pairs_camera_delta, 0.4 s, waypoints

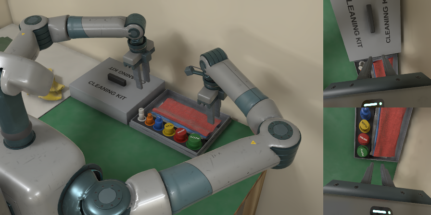R 182 33 1379, 10 66 75, 57 -65 50, 26. L -72 -99 1536, 7 69 72, 58 -62 53, 36. Base. Camera 1048, 0 -76 -65

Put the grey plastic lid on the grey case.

R: position x=+45 y=+32 z=-45 rotation rx=-4.1 ry=-1.7 rz=+2.0 grip=+3 | L: position x=-70 y=-36 z=+41 rotation rx=-4.9 ry=-2.4 rz=+2.8 grip=+4 | base forward=+0 left=+0 turn_left=+0.0
